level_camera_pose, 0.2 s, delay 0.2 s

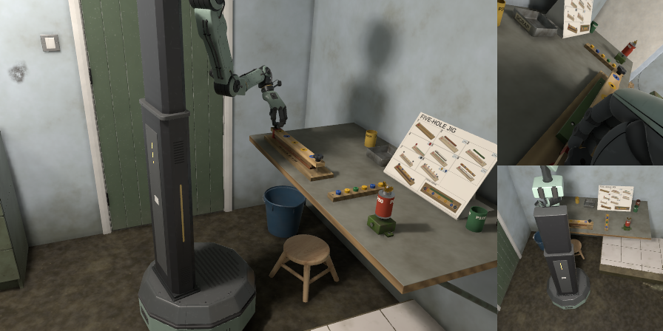R 162 761 2094, 2 100 -2, 48 -3 -88, 31, tips 17 29 148, 32 77 149, 9 83 150, -13 52 68. Base. Camera 854, 1 43 90, 100 -2 0
R540690773502600498548497412031t500500500i500500500m500500500r500500500 B500500500

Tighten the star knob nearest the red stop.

R540690773501600498547497412047t502492500i499513500m500508499r500498505
